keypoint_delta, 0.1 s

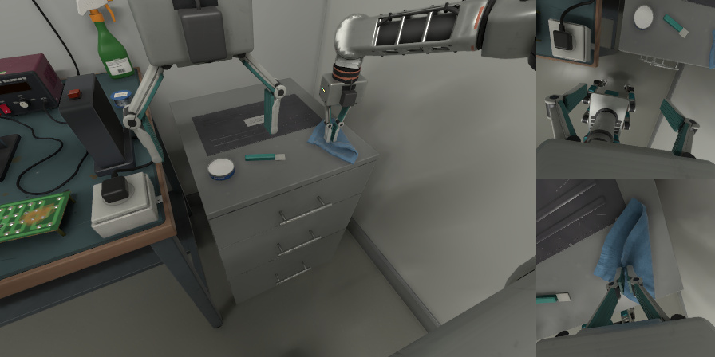R 189 439 584, 0 100 0, 98 0 19, 7. L -69 207 260, 0 100 0, 92 0 38, 144. Camera 1225, 0 73 68, 100 0 0

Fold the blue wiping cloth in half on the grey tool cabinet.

R508502501505500502496500500
